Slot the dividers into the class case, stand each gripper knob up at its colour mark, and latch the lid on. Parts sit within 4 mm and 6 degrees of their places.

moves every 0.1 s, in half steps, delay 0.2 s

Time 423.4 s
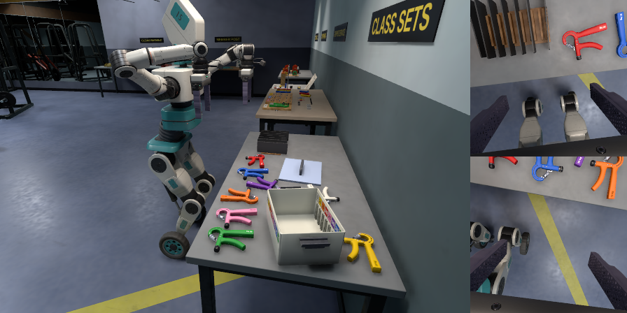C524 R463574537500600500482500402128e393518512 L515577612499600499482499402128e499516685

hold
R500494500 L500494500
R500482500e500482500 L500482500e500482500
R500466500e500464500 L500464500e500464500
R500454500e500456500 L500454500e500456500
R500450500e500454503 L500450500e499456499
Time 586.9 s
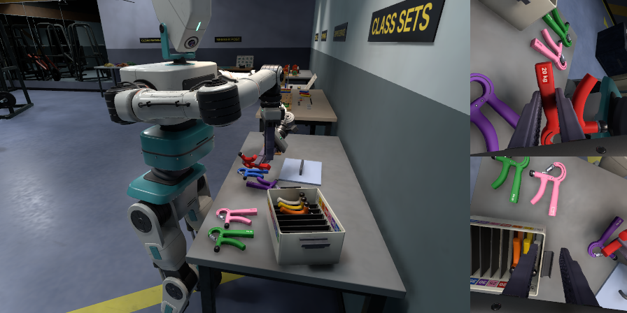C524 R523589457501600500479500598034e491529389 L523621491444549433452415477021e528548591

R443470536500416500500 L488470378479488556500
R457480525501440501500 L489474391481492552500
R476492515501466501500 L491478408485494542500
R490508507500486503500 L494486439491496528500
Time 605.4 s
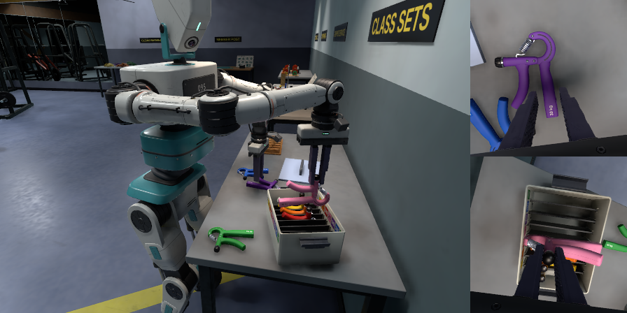C524 R559597420500600500400500496017e491535388 L523640505500600500459500409034e537559577

R500508500 L500510500
R500520500500498500500 L500524500500498500500
R500532500 L500536500
R499544499 L500540503
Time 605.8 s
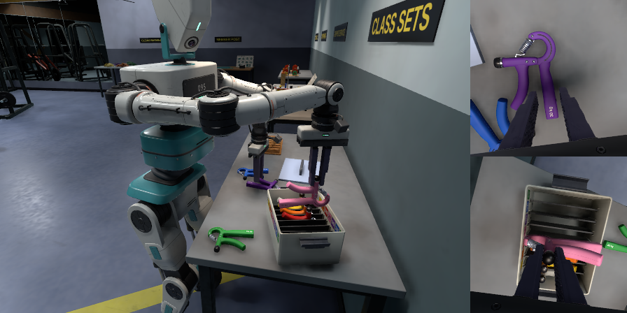C524 R559599420500600500400500496017e491536388 L523641505500600500459500409034e536559577

R500550500 L499538501
R500552500 L500526500
R500552500 L501514499500500500466
R499552501 L500506500
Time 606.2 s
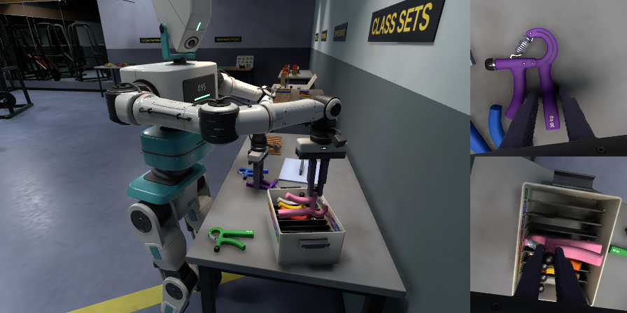C524 R559609420500600500400500495017e491540388 L523650505500600500460500408034e536563576

R500552500
R500552500
R500552500
R500546500
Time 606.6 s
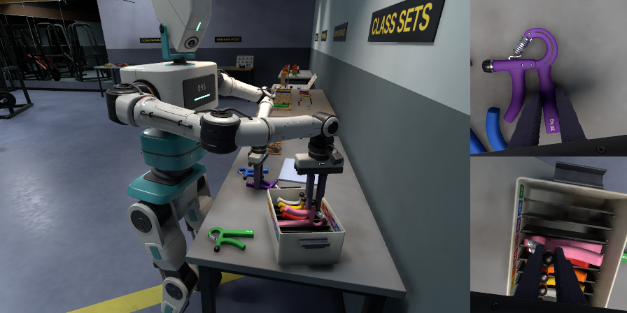C524 R559623420500600500400500495017e491548389 L523651505500600500460500408021e536564576

R500536500
R500522500
R500512500500500500517
hold
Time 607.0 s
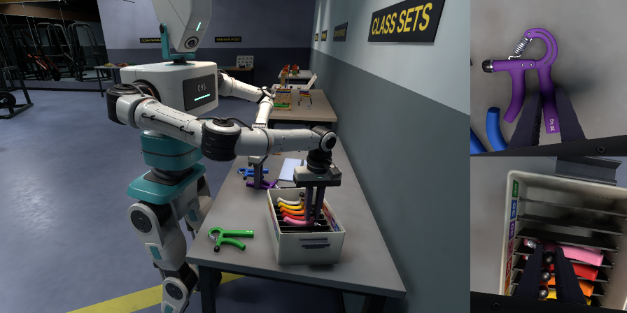C524 R559631420500600500400500496017e491552390 L523651505500600500460500408021e536564576

hold
L500500500
hold
hold
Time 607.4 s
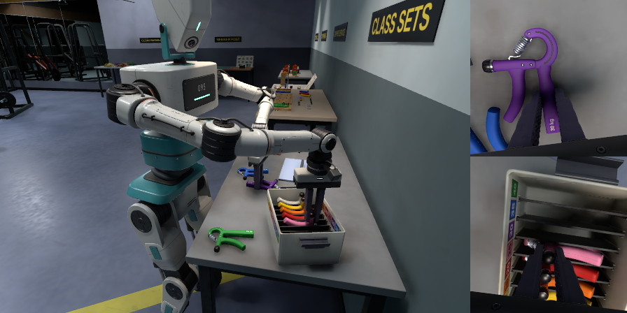C524 R559631420500600500400500495026e491552390 L523651505500600500460500408021e536564576

hold
R500500500
hold
hold
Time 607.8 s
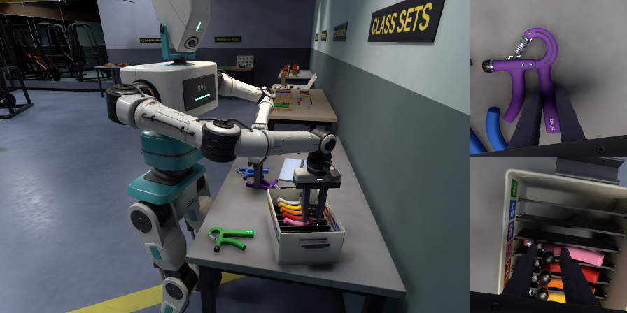C524 R559631420500600500400500496034e491552390 L523651505500600500460500408021e536564576

hold
hold
hold
R500492500 L500490500
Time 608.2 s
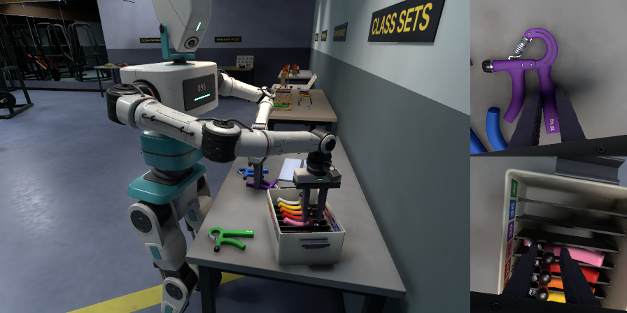C524 R559631420500600500400500496034e491552390 L523651505500600500460500408021e536564576

R500478500 L500474500
R500448500 L499444496497494503500
R497420500 L496420484494484508500
R489400505500506500500 L491422465493462521500
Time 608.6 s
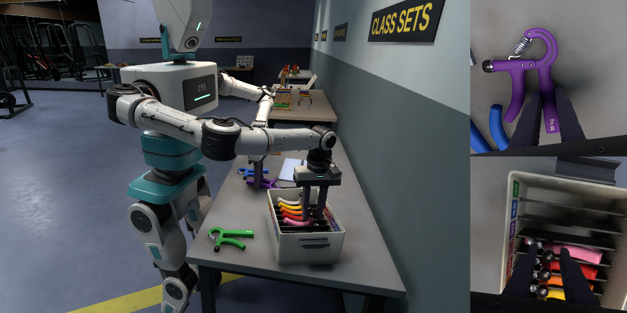C524 R559626420500600500400500495034e491549389 L523644504499600499462499408021e536561577

R474392514500514500500 L485434445490442535500
R449398528501528501500e483444471 L483448430491428545500e506496497
R426410539501542501500e476448467 L481456423492420552500e507502485
R413420545500550500500 L478460420501420558500
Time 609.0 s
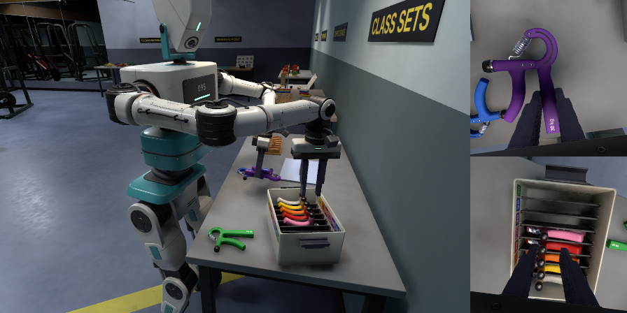C524 R554605422501600500400501503034e489541386 L521630495481598490495489401021e537558577

R407424548500552503500 L480458422506424561500
R406424550501554504500 L480456422513430565500
R405426551501554501500 L481456423517434570500
R405426551501554501500 L481454423523438572500
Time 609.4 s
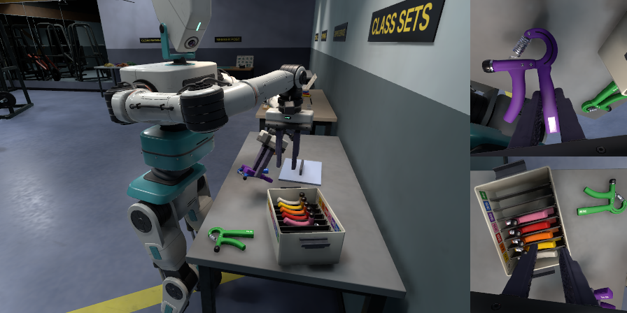C524 R535587433501600500408501540034e484530379 L517621478451582472555504417021e539560572

R405428551501554504500 L483452425529444575500
R410434548501550504500 L484452426533452577500
R420446544501544501500 L486452425537458578500
R444470532501532501500 L486452425543464581500e505526439
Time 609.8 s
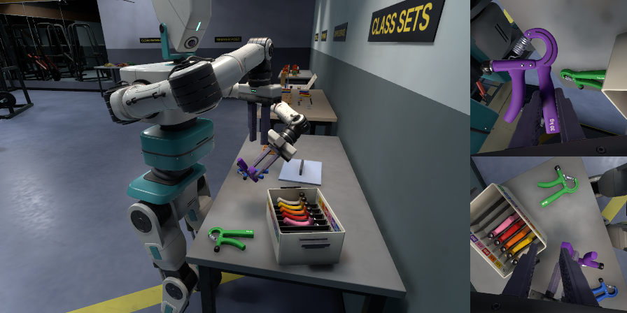C524 R514571443501600500432501573034e481520378 L513611461427554458568556453021e541566563

R469492519501518504500 L487452426544472583500e501526438
R487508510501508504500 L491452433541482577500e497528439
R497516503 L492458443536488568500e494526445
R499512501 L495472460526494547500
